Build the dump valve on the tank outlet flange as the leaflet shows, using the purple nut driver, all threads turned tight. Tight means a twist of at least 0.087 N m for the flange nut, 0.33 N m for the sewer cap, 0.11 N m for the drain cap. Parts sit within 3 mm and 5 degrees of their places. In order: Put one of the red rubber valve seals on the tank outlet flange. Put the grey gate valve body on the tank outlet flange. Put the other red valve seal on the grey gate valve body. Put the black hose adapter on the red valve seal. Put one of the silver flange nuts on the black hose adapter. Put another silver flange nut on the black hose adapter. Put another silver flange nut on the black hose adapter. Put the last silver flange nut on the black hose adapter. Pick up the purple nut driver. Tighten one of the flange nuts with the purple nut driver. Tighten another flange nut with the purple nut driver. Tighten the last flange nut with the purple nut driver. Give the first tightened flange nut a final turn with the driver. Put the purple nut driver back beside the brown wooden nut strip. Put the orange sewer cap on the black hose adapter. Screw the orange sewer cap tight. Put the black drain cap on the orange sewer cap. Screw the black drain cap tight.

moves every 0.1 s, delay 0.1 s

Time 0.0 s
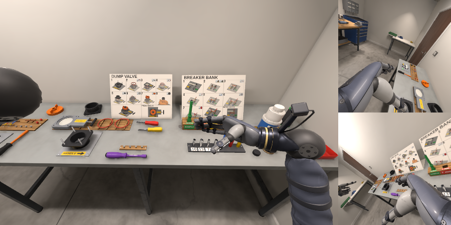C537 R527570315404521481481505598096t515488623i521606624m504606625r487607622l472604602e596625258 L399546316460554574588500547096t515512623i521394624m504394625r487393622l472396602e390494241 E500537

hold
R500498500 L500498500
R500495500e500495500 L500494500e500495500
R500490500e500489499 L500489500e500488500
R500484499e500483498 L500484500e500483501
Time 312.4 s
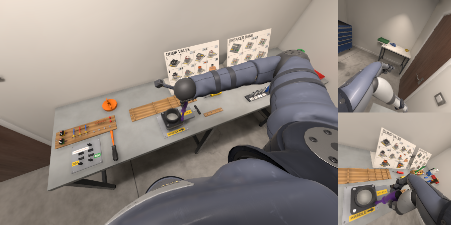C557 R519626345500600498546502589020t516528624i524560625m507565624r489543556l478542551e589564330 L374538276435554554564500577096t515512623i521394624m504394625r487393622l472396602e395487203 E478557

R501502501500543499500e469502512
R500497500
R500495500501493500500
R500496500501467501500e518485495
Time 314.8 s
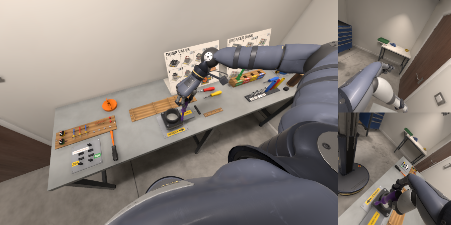C557 R521625343500600501419501441020t516528624i524561626m505566625r489543556l478542551e604553321 L374539276435554554564500577096t515512623i521394624m504394625r487393622l472396602e394487202 E478557

R501506499
hold
hold
hold
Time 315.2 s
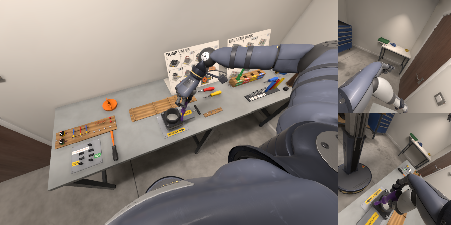C557 R520626343500600501422501438020t516528624i524561626m505566625r489543556l478542551e602554323 L374539276435554554564500577096t515512623i521394624m504394625r487393622l472396602e394487203 E478557

R499505501500522499500
R499505500500543499500
R501504499500547500500
R502505498500541500500
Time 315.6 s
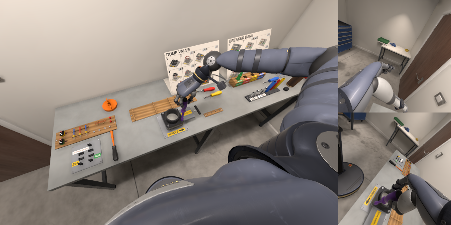C557 R520626343501600501407502464020t515528624i524561626m505566625r489543556l478542551e607553318 L374539276435554554564500577096t515512623i521394624m504394625r487393622l472396602e395487202 E478557

R500505499500538500500
R499505500500536500500
R499505501500533500500
R499505500500532500500
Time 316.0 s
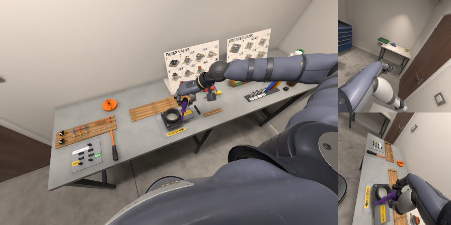C557 R520626343502600501403501525020t515528624i524561626m505565625r489543556l478542551e613552312 L374539276435554554564500577096t515512623i521394624m504394625r487393622l472396602e394487203 E478557

R500505499500534500500t501524492
R500505500500536500500
R500505501500537500500
R499505502500541500500
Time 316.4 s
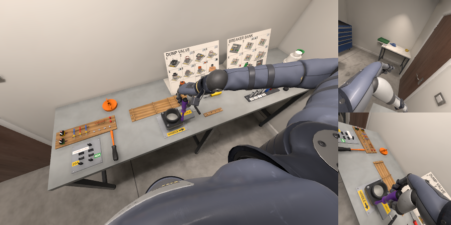C557 R519626344502600500427501568020t514528624i524561626m505566625r489543556l478542551e613554312 L374539276435554554564500577096t515512623i521394624m504394625r487393622l472396602e394487203 E478557

R499505502500547500500e474511525
R499505502500552500500e463512532
R499504502500554500500e455515534
R499504502500555500500e450517532
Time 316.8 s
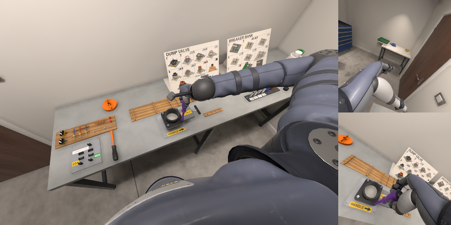C557 R519626344501600499487501599020t514528624i524561626m505566625r489543556l478542551e603558321 L374538276435554554564500577096t515512623i521394624m504394625r487393622l472396602e395487203 E478557

R500505502500556500500e450520526
R501505501500555499500e453516521
R501505501500555499500e458510517
R501502501500543499500e469502512
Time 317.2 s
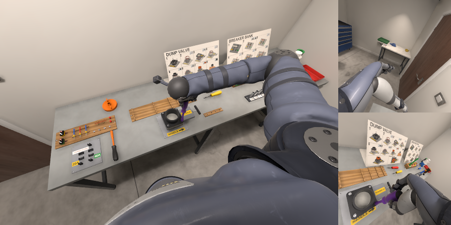C557 R519626345500600499562501578020t514528624i524561626m505566625r489543556l478542551e584565332 L374539276435554554564500577096t515512623i521394624m504394625r487393622l472396602e395487203 E478557

R501497500
R500495500500493500500
R500496500501467501500e519486495
R500498498500452501500t503523492i498490496e532481490
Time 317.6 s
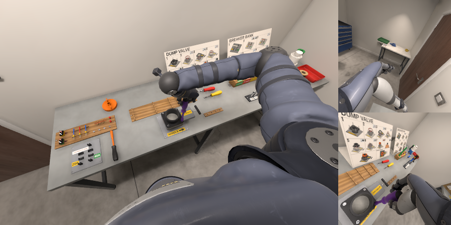C558 R519625344500600498573501568020t514528624i524561626m505566625r489543556l478542551e578564334 L374539276435554554564500577096t515512623i521394624m504394625r487393622l472396602e395487202 E478557

R500498497500447501500
R500499497500445501500
R500499498501445500500e550487470
R500499498501446501500t503525491i498489496m500486494
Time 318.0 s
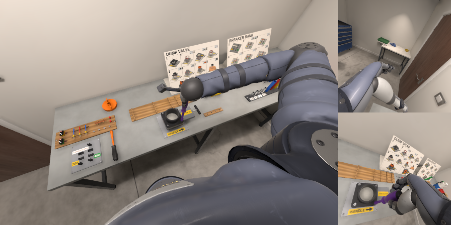C557 R519624344501600498515502599020t514528624i524561625m505566625r489543556l478542551e594557328 L374538276435554554564500577096t515512623i521394624m504394625r487393622l472396602e395487202 E478557

R500499498500447501500
R501499498500451501500
R501499499500457501500e522490479
R500499499500461501500
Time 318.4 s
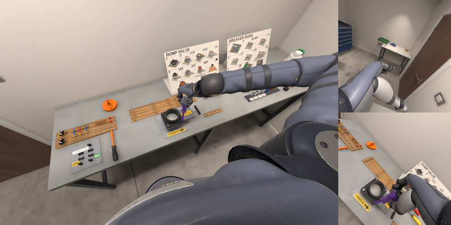C557 R519625343503600500436502577020t515528624i524561625m505566625r489543556l478542551e610554315 L374539276435554554564500577096t515512623i521394624m504394625r487393622l472396602e394487203 E478557

R500499500499464501500
R501499500499467501500
R501499501500468501500
R501499500500468501500
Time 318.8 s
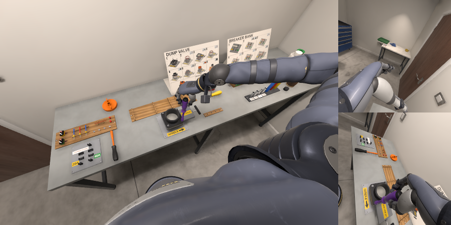C557 R520625342502600500406502535020t515528624i524561625m505566625r489543556l478542551e613550311 L374539276435554554564500577096t515512623i521394624m504394625r487393622l472396602e395487202 E478557

R501499500500466501500
R501499500500465500500e491507510 Le500501500
R501499500500463500500
R501500500499456500500
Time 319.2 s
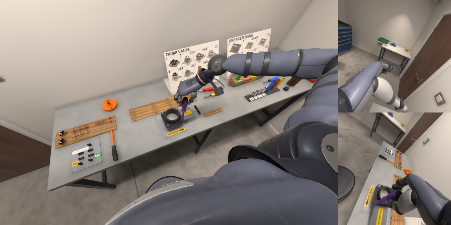C557 R520624343502600501401502486020t515528624i524561625m505566625r489543556l478542551e611551314 L374539276435554554564500577096t515512623i521394624m504394625r487393622l472396602e394487202 E478557

R501500501499453501500
R500504500500468501500
R499508500
R500506499500498499500
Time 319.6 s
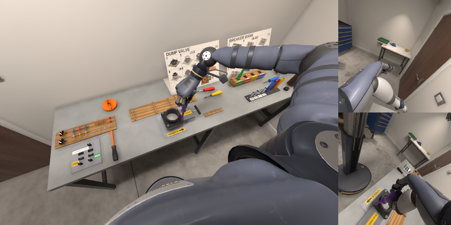C558 R521626343500600501421500438020t515528624i524561625m505566625r489543556l478542551e603554321 L374539276435554554564500577096t515512623i521394624m504394625r487393622l472396602e395487202 E478557

hold
Rt503525491m500485494
hold
R501504501500504500500
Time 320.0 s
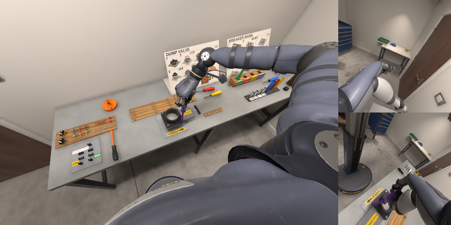C557 R520626343500600501422501438020t515528624i524561625m505566625r489543556l478542551e601554323 L374538276435554554564500577096t515512623i521394624m504394625r487393622l472396602e394487203 E478557

R500505500500522500500e514496489
R500505499500541499500e524493480
R501505498500545499500
R501505499500540500500
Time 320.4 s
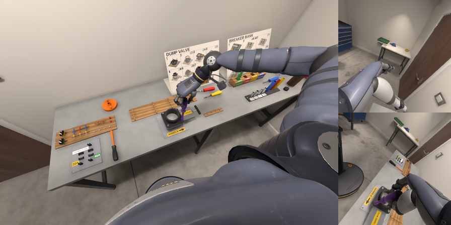C557 R520626343501600501404502472020t515528624i524560625m505566625r489543556l478542551e607553319 L374539276435554554564500577096t515512623i521394624m504394625r487393622l472396602e395487203 E478557

R500505500500537500500
R499505500500535500500
R499505500500534500500
R500505500500533500500t504526491
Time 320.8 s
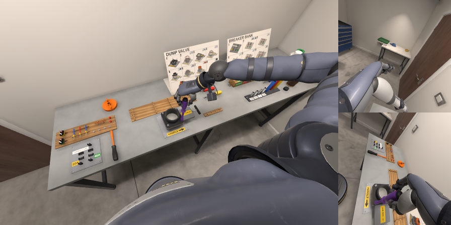C557 R520626343502600501402502518020t515528624i524560625m505565624r489543556l478542551e612552313 L374538276435554554564500577096t515512623i521394624m504394625r487393622l472396602e394487203 E478557

R500505500499533500500
R500505500499535500500
R500505501500537500500
R499505501501541500500
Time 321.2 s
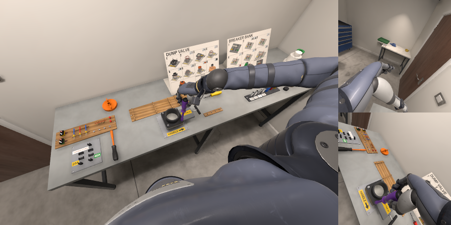C557 R519626343502600499421502562020t515528624i524560625m505565624r489543556l478542551e613553312 L374538276435554554564500577096t515512623i521394624m504394625r487393622l472396602e394487203 E478557

R499505501500547500500
R499505502500552501500e466514530
R499505502500554500500e456515534
R499505502500555500500e451518532
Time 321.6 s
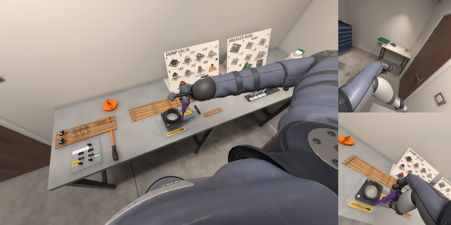C557 R519626344500600499486501599020t515528624i524560625m505565624r489543556l478542551e604558321 L374538276435554554564500577096t515512623i521394624m504394625r487393622l472396602e395487203 E478557

R500505502500555499500e450520527
R501505501500555499500e453516522
R501505501500555499500e457509518
R501502501500545499500e468504512
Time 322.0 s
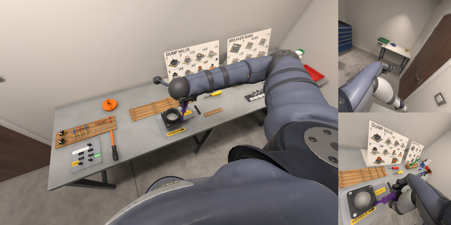C557 R519626345500600499553501585020t515528624i524560625m505565624r489543556l478542551e585565332 L374539276435554554564500577096t515512623i521394624m504394625r487393622l472396602e395487203 E478557

R501497501
R500495501500496500500e501492501
R500495500500470501500e517484496
R500498498500453501500e531480491
